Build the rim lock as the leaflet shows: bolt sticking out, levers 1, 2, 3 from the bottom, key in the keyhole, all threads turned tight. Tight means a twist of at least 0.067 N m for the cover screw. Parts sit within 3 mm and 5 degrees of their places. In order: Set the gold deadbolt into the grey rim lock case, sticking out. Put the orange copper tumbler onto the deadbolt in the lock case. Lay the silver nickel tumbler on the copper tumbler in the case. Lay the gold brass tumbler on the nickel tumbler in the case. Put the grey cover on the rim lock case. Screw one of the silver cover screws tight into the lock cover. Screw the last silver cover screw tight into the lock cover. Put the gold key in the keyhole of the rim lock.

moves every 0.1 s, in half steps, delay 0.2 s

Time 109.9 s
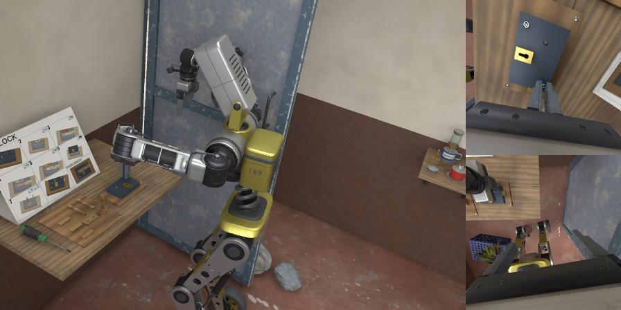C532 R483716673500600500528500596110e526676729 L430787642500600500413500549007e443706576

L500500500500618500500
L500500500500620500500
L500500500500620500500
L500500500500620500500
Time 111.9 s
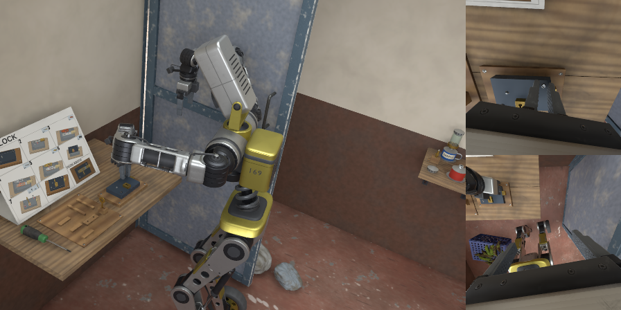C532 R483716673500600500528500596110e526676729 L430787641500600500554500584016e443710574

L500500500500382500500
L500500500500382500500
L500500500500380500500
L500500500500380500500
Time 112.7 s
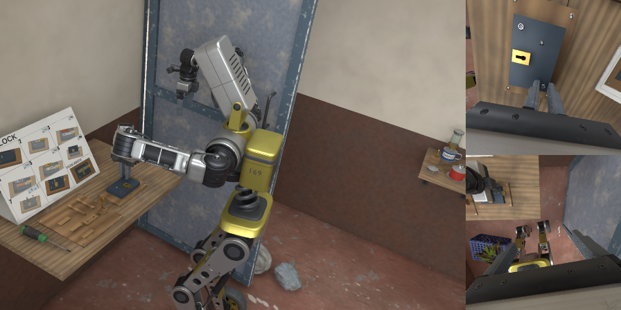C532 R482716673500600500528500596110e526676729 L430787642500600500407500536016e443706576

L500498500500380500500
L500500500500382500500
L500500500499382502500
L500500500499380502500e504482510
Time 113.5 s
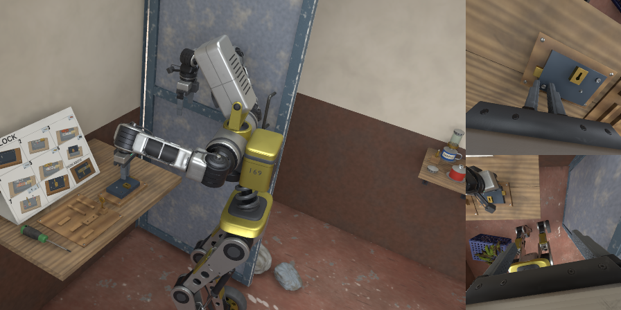C532 R483716673500600500528500596110e526676729 L430787642500600500482500402016e444701578

L502500501500380500500
L500498500500382500500e507480509
L498500499500390500500
L500500500500430500500
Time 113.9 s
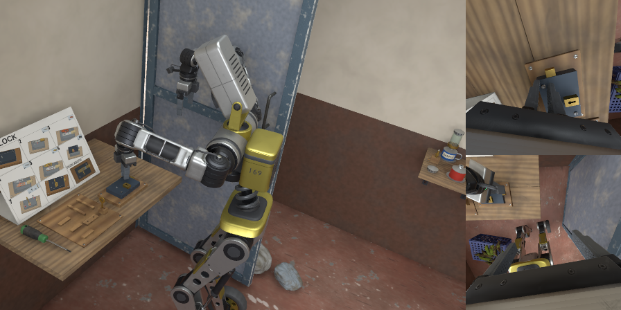C532 R483716673500600500528500596110e526676729 L430787642500600500565500424016e445698580

L500500500500474500500
hold
hold
L500500500500500500484
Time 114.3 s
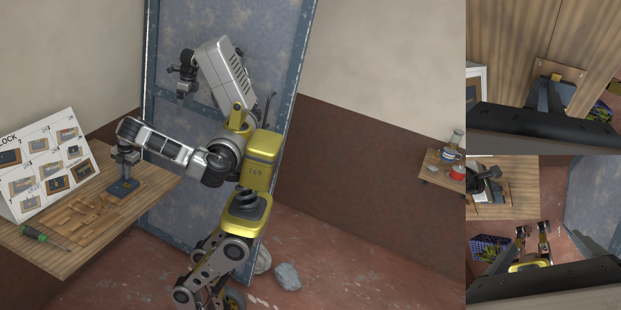C532 R483716673500600500528500596110e526676729 L429787641500600500590500457016e446696581

hold
hold
hold
L500500500500508500500
L500500500500546500500
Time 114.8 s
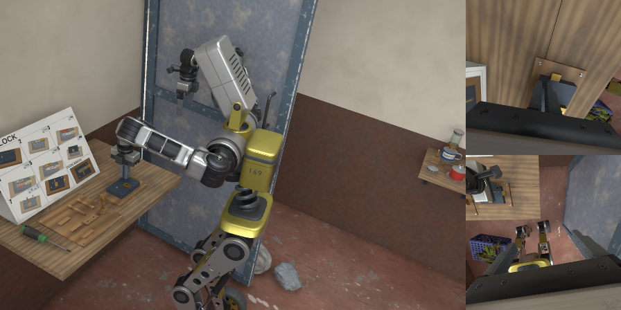C532 R483716673500600500528500596110e526676729 L430787641500600500590500457007e446696581

L500500500500588500500
L500500500500608500500
L500500500500612500500
L500500500500614500500
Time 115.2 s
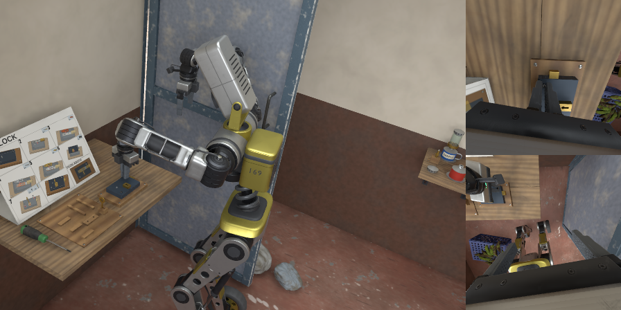C532 R483716673500600500528500596110e526676729 L429787641500600500571500430007e445697580

L500500500500614500500
L500500500500612500500
L500500500500612500500e498508495
L500500500500612500500
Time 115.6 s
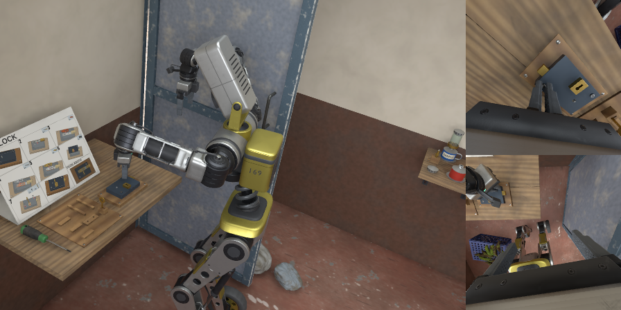C532 R482716673500600500528500596110e526676729 L429787642500600500496500400007e444701578

L500500500500612500500
L501500498500612500500
L501500498500614500500
L501500498500614500500
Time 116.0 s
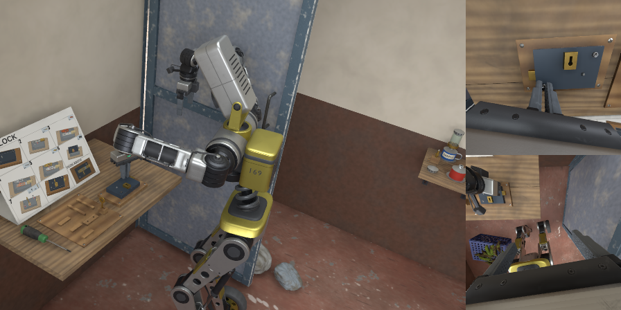C532 R483716673500600500528500596110e526676729 L429787642500600500423500436007e444703577

L501500498498612499500
L501500498498612499500e500504500
L501500498500612500500
L500500500500612500500
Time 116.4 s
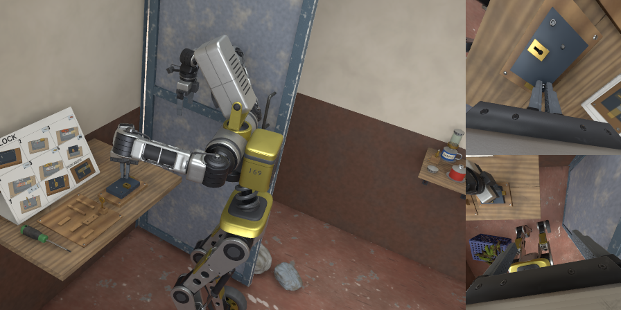C532 R482716673500600500528500596110e526676729 L430787642500600500401500514007e443706576

L500500500500612500500
L498500499500614500500
L498500499500614500500
L498500499500612500500
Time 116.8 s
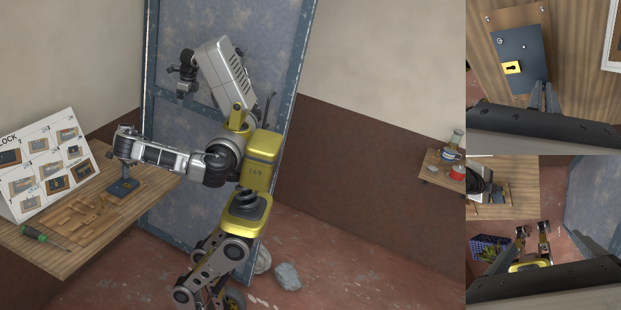C532 R483716673500600500528500596110e526676729 L430787642500600500443500582007e443707575

L500500500500610500500
L500500500500602500500e501498498
L500500500500592500500
L500500500499580502500
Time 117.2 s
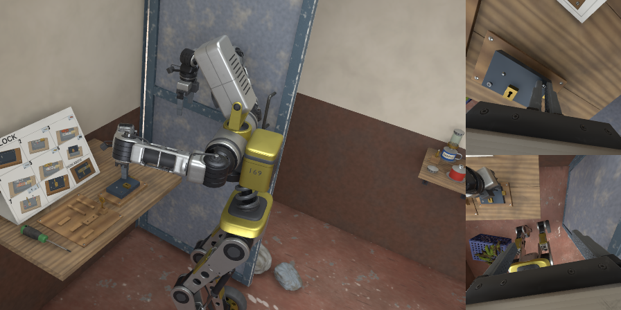C532 R483716673500600500528500596110e526676729 L430787642500600500522500597007e443709574

L500500500499568502500
L500500500500554500500
L500500500500542500500
L500500500500524500500
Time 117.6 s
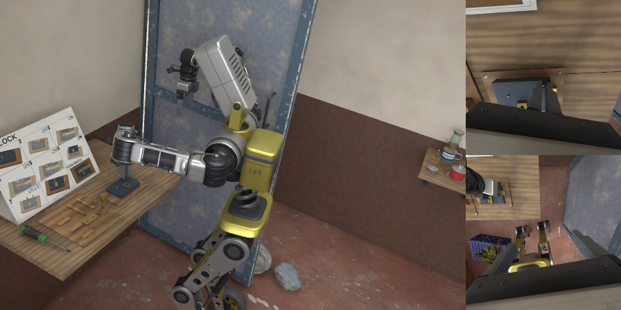C532 R483716673500600500528500596110e526676729 L430787642500600500574500568008e443709574

hold
hold
L500500500500500500513
hold
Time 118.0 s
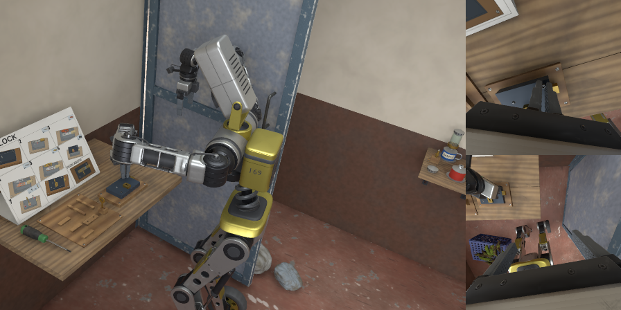C532 R483716673500600500528500596110e526676729 L430787642500600500585500552007e443710574

hold
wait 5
L500498500
L500486500
L501468498
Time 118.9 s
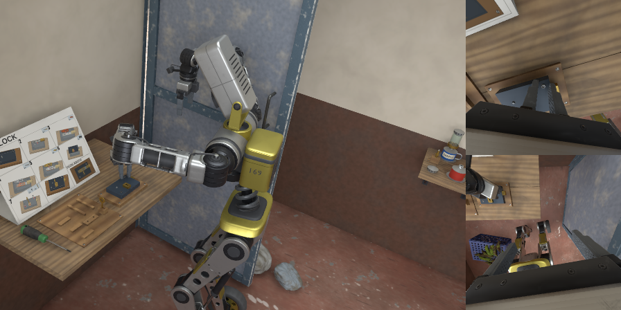C532 R483716673500600500528500596110e526676729 L430787642500600500585500552020e443710574

L497448486500494500500
L493436471500488500500
L487444444500484500500
L483460423500480500500
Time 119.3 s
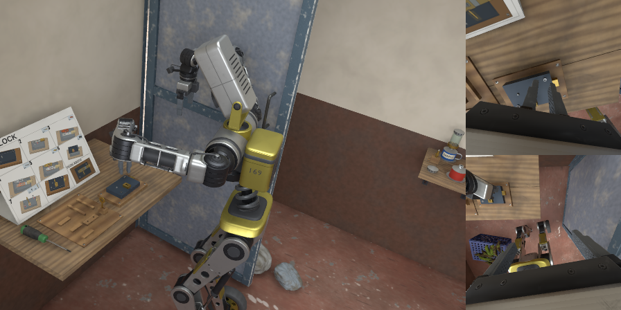C532 R483716674500600500528500596110e526676729 L429779640500600500584500554020e442706572

L478478408499476497500e502476414
L478492404499472497500
L479500402500472500500
L478500404500472500500
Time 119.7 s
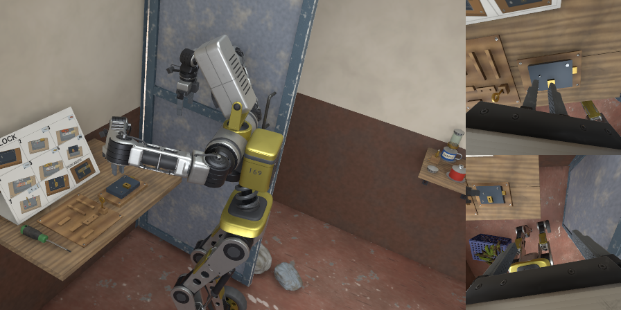C532 R483716673500600500528500596110e526676729 L425772623500600500574500567020e442700557

L479500406498472499500
L480500413498474499500
L486502431500476500500
L488502451500480500500
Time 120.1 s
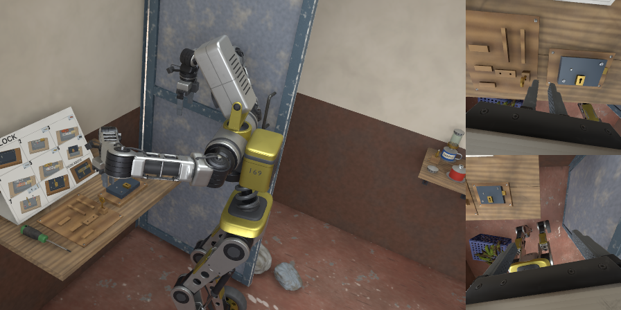C532 R483716673500600500528500596110e526676729 L421772602500600500558500581020e445699539

L493502471498486499500
L494502482498492499500e504496491
L498504490e502496496
L500506496e501500498
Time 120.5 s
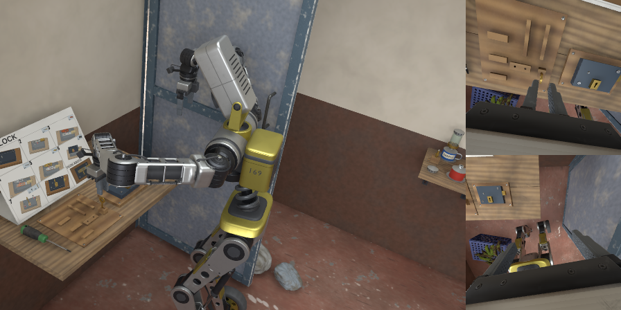C532 R483716673500600500528500596110e526676729 L418772593500600500547500588020e448700530

hold
hold
hold
hold
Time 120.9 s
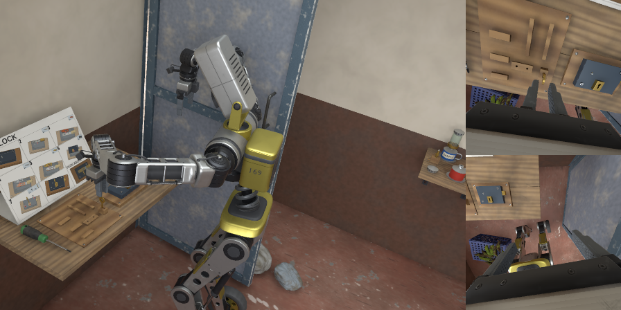C532 R483716673500600500528500596110e526676729 L418773592500600500547500588020e448699529

L499518502
L499536502
L500544500
L500536500
L500526500
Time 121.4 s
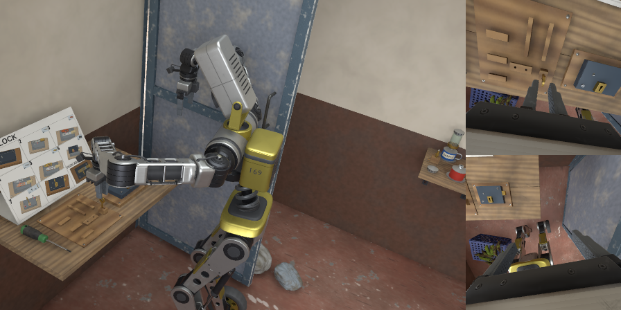C532 R483716673500600500528500596110e526676729 L418776592500600500547500588020e448701530

L500514500
hold
hold
hold
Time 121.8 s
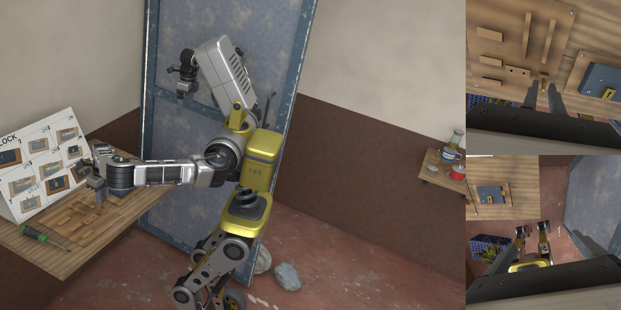C532 R483716673500600500528500596110e526676729 L418782592500600500547500588020e447704531

L500500500500500500480
hold
hold
hold
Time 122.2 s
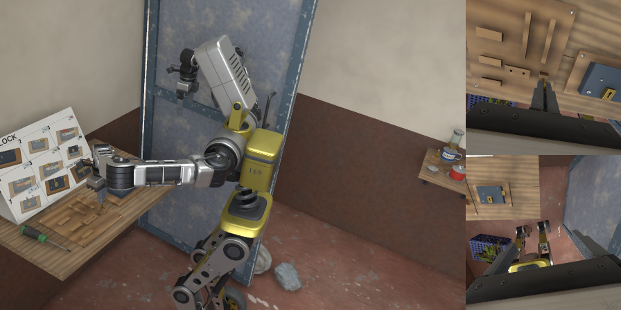C532 R483716673500600500528500596110e526676729 L418782592500600500547500588003e447704531

L500492500
L500478500
L502460505
L507444514
L517446536e497472518
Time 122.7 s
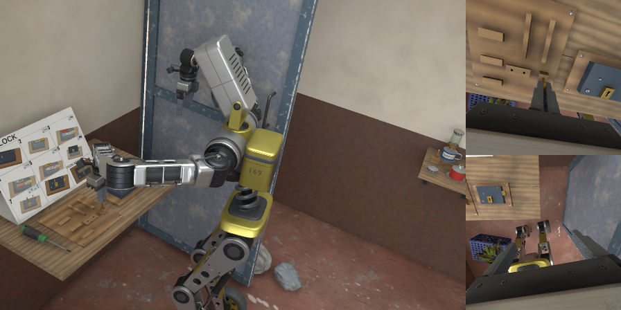C532 R482716673500600500528500596110e526676729 L418780592500600500547500588003e447703530

L528466562e488474543
L534486579
L538496585
L538500584
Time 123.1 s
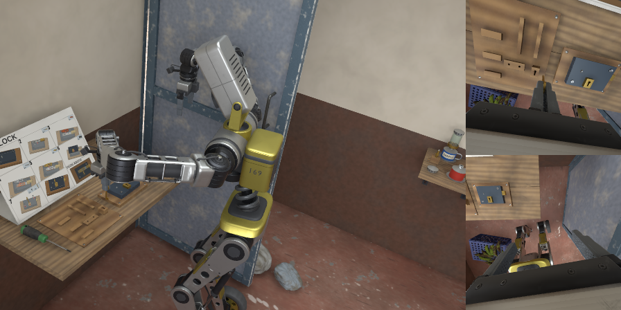C532 R483716673500600500528500596110e526676729 L422771600500600500547500588004e446698534

L537500581
L531500570
L524502551
L515502532
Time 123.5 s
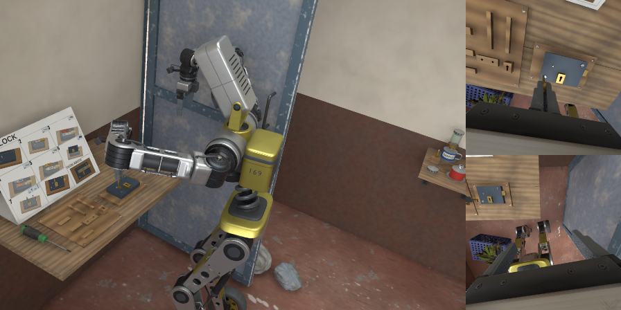C532 R483716673500600500528500596110e526676729 L430770617500600499547500588004e443697549

L508502521
L504504510
L502506505
hold
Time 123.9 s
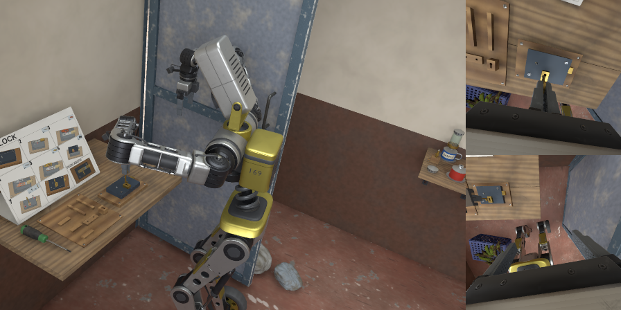C532 R483716673500600500528500596110e526676729 L433770626500600500547500588004e442698557

L500502500
hold
hold
L500502500
L500504500
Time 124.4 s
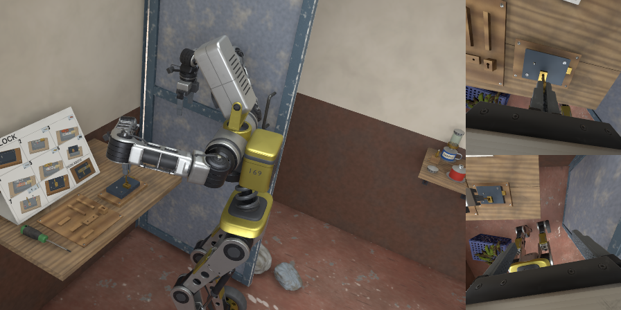C532 R483716673500600500528500596110e526676729 L434771626500600500547500588004e442698557

L500508500
L500510500
L500512500
L500512500
